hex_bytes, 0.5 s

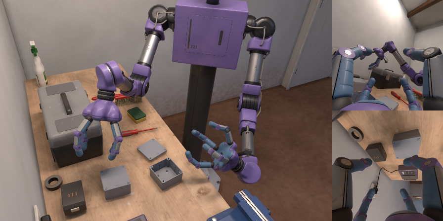R -211 686 670, -13 81 -57, 80 -26 -55, 123, tips 0 -71 179, 72 0 178, 0 72 178, -72 0 178. L 164 701 758, -81 -59 9, 57 -73 38, 123, tips 0 72 179, 71 0 179, 0 -71 179, -71 0 179. Camera 887, 3 60 80, 100 -4 0

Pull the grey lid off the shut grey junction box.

A9794396985B90A9165E28008008008008008008008008008008008008008008008008008005DC800800800800800800800800800800800800
